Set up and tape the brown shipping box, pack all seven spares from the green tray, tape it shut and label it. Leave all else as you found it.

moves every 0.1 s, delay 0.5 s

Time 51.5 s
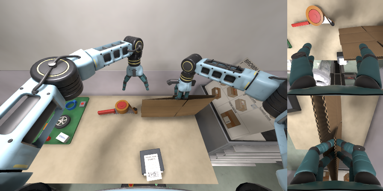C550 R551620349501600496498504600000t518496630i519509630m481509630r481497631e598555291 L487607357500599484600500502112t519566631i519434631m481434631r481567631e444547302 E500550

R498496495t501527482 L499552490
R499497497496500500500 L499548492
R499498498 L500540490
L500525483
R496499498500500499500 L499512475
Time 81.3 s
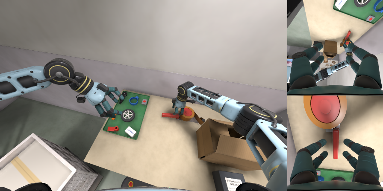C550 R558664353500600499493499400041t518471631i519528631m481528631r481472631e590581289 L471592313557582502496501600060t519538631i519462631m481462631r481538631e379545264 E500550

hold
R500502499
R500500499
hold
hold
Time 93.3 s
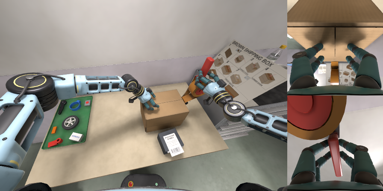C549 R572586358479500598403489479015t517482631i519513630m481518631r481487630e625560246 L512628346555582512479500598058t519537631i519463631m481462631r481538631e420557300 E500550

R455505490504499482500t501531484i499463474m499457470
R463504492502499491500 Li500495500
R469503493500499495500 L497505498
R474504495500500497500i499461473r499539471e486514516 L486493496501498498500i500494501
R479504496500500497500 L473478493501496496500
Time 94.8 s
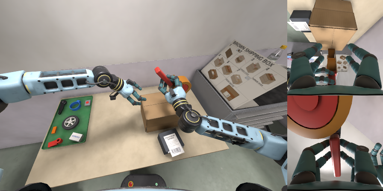C549 R527587348479500598421558483015t518484630i519515630m481518631r481487630e611585266 L491605340562575522467499594061t519539631i519461631m481462631r481538631e397548288 E500550

R462521491502500488500 L514433501504479491500e503473496
R461520491502500489500 L522445503503480493500
R459517490501499492500 L537471506501482497500
R457514490500499495500 L551496510498484501500
R456511490500499497500e459515511 L561513512495486504500
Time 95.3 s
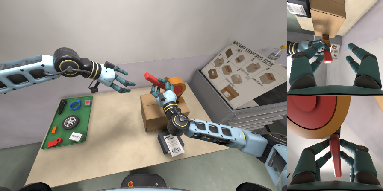C549 R517592346479500598429569485015t518484631i519515630m481518631r481487630e604591270 L480577338564566540449498586060t519538631i519462631m481462631r481538631e384542271 E500550

R456511490500500498500t502531483i499463475m499456469r499538472e457513510 L565520514494487505500
R456510489500500498500 L565521513494487505500
R456510488500500498500 L562523512494487505500e577489533
R458508488500499499500 L549534509492489506500e568498525
R461505489499499500500 L534548506490490507500
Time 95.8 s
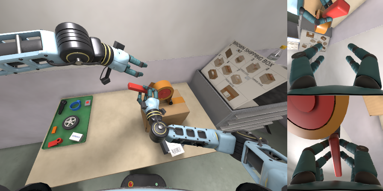C549 R499599342479500598443581488015t517483631i519514630m481518631r481487630e589599276 L493562342554562557427500568060t519538631i519462631m481462631r481538631e392530277 E500550

R463504491 L522559505488491507500
R463504492 L515564504487492507500
R464504492499500503500i499463475m499456469r499538472 L513567505486492508500
R466503492499500503500i499464476m499456469r499538473 L511564504486493507500
R477502494i499464476m499456469r499538473 L508546501490495505500
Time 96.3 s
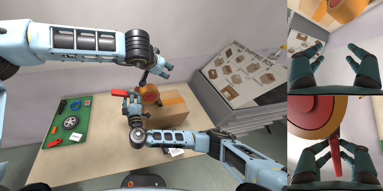C550 R480603338479499598450586490015t518483631i519514630m481518631r481487630e570604279 L518574348537573558416500554060t519538631i519462631m481462631r481538631e422523294 E500550

R488501496i499464476m499456469r499538473
Ri499464476m499456469r499538473
R500500498499499504500i499464476m499456469r499538473 L500502499
Ri499464476m499456469r499538473
Ri499464476m499456469r499538473
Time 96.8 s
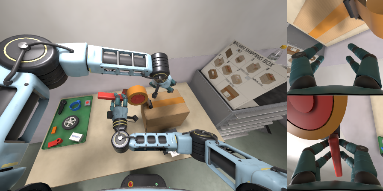C550 R465604335479499598452587490015t518483631i519514630m481518631r481487630e554605278 L524600350522586546410501543060t519538631i519462631m481462631r481538631e440534300 E500550

R500501500i499464476m499456469r499538473e500495506
Ri499464476m499456469r499538473e500487515
Ri499464476m499456469r499538473e499479522
Ri499464476m499456469r499538473e498476524
R495501499i498464476m499456469r499538473e492480518 L502513500497498502500
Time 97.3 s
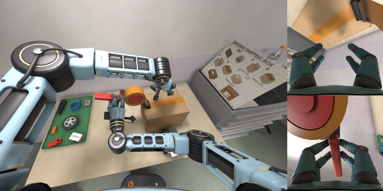C550 R463604334478500598452587490015t518483631i519514630m481518631r481487630e552605278 L525604350521588544409501542060t519538631i519462631m481462631r481538631e443538301 E500550

R487501497498500503500i498464476m499456468r499538472 L505533502494497504500
R484501496i498464476m499456468r499538472 L506545502492497504500
R488501497i498464476m499456468r498538472 L504547501493498503500
R492501497499500504500i498464476m499456468r498538472 L501544500494499503500
R494500498i498464476m499456468r498538472 L500542499495500502500
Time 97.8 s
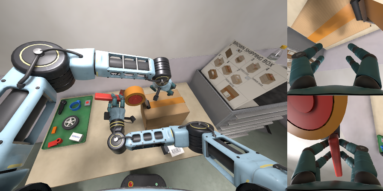C550 R463605334478499598452587490015t518483631i519514630m481518631r481487630e551599285 L525604350521588544409501542060t519538631i519462631m481462631r481538631e444538301 E500550

R494500498499500503500i498464476m499456468r498538472 L501534499496500502500
R493499498499500501500i498464476m499456468r498538472 L500525499
R489500497500500499500i498464476m498456468r498538472 L500514499
R485501496501500497500i498464476m498456468r498538472
R485505497500500497500i498462475m498457469r498539472
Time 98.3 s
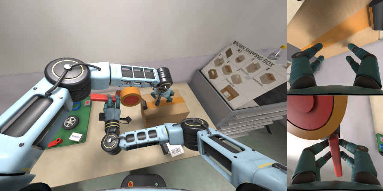C550 R458605333478500598453588490015t518483631i519514630m481518631r481487630e546596286 L526623351514593535408500538060t519538631i519462631m481462631r481538631e451548302 E500550

R487508498i498458472m498457469r498540471 Li500501501
R491511499t500526485i498457471m499457468r498540471
R495513499500500499500i498457471m499457468r498540470
R499512500501500498500i498457471m499457468r499540470
R503511500501500496500i499457471m499457468r499540470
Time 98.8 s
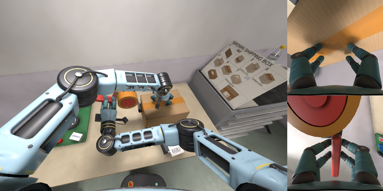C549 R454605332479500598456589491015t519488630i519519631m481517631r481486630e542596286 L527629352513594532408500538060t518538631i519461630m481462631r481538631e455553303 E500550

R505507501501500493500i499457471m499457468r499540470 Li500502502
R506503501502500489500i499457471m499457468r499540471 Lt501500501
R505500501503500487500i499457471m499457468r499540471
R505499501503500485500i499457471m499457468r499540470 Lt501500501
R504498501503500487500i499457471m499457468r499540470 Li500502501
